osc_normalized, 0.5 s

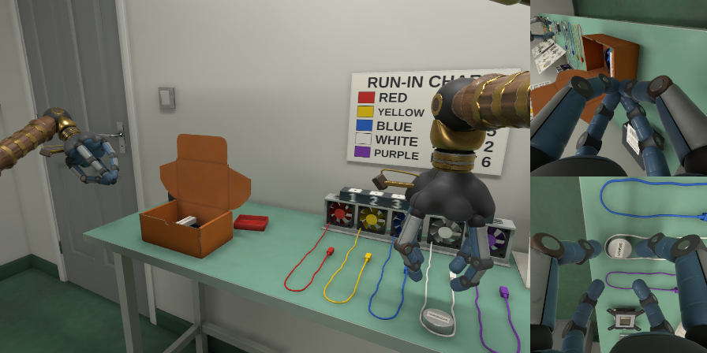R 556 -516 114, -1 0 -100, 72 -70 -1, 67, tips 0 -43 179, 43 0 179, 0 43 179, -44 0 179. L 564 363 169, -1 -82 -57, -70 41 -58, 1, tips 0 12 178, 13 2 179, 0 -8 178, -13 2 179. Base. Camera -36 -491 416, 85 46 -25, 47 -88 0

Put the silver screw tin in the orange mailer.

[-0.003, -0.028, -0.003, 0.001, 0.002, -0.026, 0.31, 0.000, 0.000, 0.000, 0.000, 0.000, 0.000, 0.000, 0.000, 0.000, 0.000, 0.000, 0.000, 0.001, 0.001, -0.001, 0.000, 0.000, 0.000, 1.00, 0.000, 0.000, 0.000, 0.000, 0.000, 0.000, 0.000, 0.000, 0.000, 0.000, 0.000, 0.000, 0.000, 0.000, 0.000]
